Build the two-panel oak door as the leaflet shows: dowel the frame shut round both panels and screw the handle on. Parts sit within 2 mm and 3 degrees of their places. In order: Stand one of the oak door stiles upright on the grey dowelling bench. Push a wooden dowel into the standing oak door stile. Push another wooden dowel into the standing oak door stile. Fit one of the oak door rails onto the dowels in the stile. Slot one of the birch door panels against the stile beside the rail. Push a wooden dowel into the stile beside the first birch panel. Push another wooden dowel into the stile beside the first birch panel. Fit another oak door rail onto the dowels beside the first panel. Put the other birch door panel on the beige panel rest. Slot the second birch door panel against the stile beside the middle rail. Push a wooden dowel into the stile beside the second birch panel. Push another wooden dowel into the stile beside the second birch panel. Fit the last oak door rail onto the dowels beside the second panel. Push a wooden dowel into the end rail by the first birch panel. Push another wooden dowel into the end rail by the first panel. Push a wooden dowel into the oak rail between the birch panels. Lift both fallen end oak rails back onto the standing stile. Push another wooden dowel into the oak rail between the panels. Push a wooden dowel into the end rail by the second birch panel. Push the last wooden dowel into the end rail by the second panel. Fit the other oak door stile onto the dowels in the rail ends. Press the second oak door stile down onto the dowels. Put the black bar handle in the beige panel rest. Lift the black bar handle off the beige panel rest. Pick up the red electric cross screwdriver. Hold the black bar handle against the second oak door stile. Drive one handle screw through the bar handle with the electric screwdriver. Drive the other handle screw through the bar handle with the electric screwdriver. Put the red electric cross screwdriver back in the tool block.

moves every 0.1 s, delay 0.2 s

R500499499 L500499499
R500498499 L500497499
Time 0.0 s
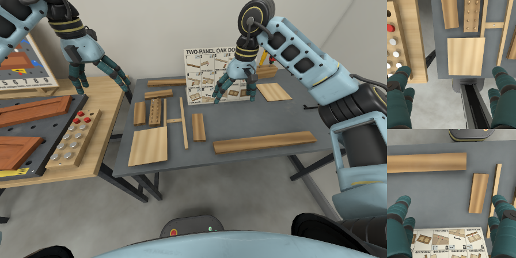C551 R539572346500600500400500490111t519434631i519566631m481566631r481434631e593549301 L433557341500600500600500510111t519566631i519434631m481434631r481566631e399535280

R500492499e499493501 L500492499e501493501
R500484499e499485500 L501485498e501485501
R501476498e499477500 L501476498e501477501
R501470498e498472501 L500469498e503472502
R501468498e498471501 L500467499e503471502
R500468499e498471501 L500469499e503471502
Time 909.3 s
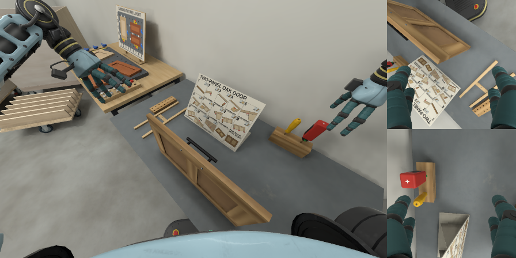C551 R627579325500600499438499422111t519434631i519566631m481566631r481434631e628549253 L433567346548587488416550522111t519566631i519434631m481434631r481566631e397540280

done
